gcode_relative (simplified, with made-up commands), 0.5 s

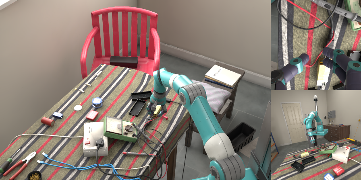R 178 -511 100, 9 -4 -100, 86 -49 10, 20, tips 0 -18 122, 10 17 123, -10 17 123. Camera 571 796 1430, -17 -74 -65, -97 23 -1

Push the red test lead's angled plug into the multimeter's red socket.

G91 G1 X-49.8 Y-34.2 Z-8.0 A0.2 B5.2 C46.6 S19.7
